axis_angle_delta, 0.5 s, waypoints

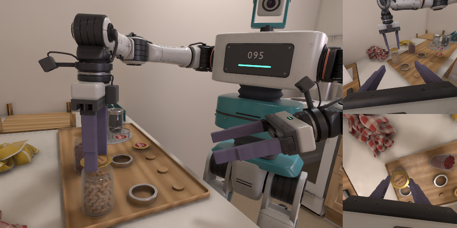R 601 -163 134, 0 0 -100, -76 -65 0, 65. L 435 41 174, 47 -81 -34, -86 -50 0, 104. Base. Camera 854 227 348, -77 -59 -24, -62 79 6

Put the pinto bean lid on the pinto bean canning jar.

right position: 0.0 0.0 -1.2; rotation: 0.30 -0.95 -0.07 0.1; gripper: 5.5
left position: 0.0 0.0 0.0
base: 0.0 0.0 0.0
